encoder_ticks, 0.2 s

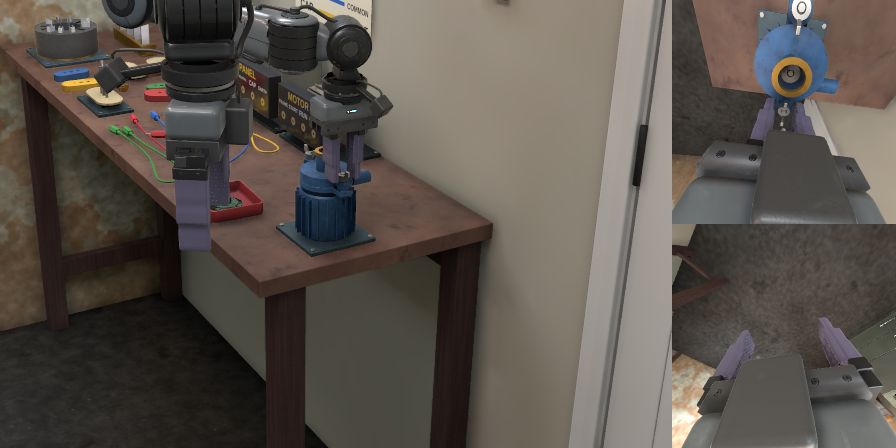R joints -34 98 14 101 -69 3 105, 363 -552 1175, 0 0 -100, 0 -100 0, 94. L joints 9 -5 -23 79 39 -88 106, 451 111 954, 0 0 -100, 85 53 0, 28. Torso joints 769. Base. Camera 557 -1520 1622, -6 90 -42, 100 8 1
1657,3167,2212,3195,1264,2083,3242,94,2145,1990,1786,2944,2496,1044,3259,28,769,0,0,2048

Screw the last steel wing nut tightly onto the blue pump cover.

1657,3167,2213,3194,1264,2083,3241,94,2145,1990,1785,2944,2497,1044,3259,0,769,0,0,2048
